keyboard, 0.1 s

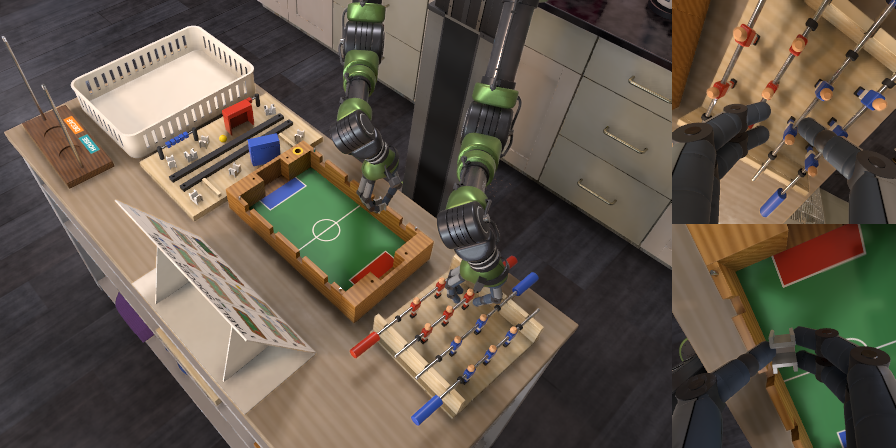R 116 1061 906, 4 98 -17, -89 -4 -46, 14, tips 0 -16 144, 12 15 146, -12 15 146. L 286 1035 627, -6 100 8, 92 9 -37, 23, tips 0 21 145, 12 -20 147, -12 -20 147. Base. Camera 2056, 1 78 62, 100 -1 0

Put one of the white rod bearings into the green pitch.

R> d13 f7 s1 i1 q3 x13
